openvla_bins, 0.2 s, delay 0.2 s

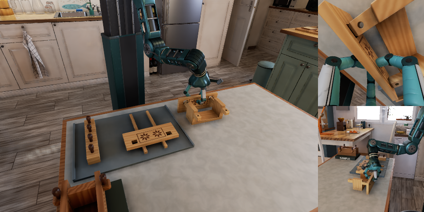R 185 -25 898, -3 83 55, -68 39 -62, 16, tips 0 -15 134, 17 10 136, -12 7 135. Base. Camera 534, 2 -82 -57

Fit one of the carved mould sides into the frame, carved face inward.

130 132 122 128 128 128 1 128 128 128 127 128 128 129 128 128 128 128 128
